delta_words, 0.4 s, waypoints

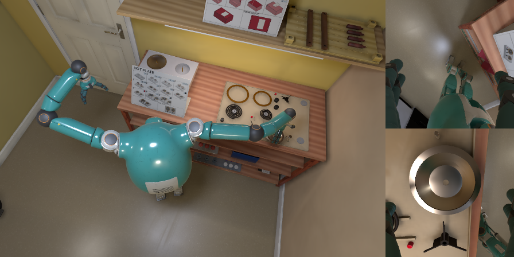R 621 1363 697, 0 100 -2, -26 -2 -97, 126, tips 0 -85 139, 12 85 140, -12 84 140. L -550 1116 802, 0 100 0, 78 0 63, 126, tips 0 75 145, 12 -74 147, -12 -74 147. Base. Camera 2313, 3 89 46, 100 -3 0

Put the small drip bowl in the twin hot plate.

R right 14 down 33 away 3 tipaway 1t500500500i500500501m500500500 L right 0 B500500500
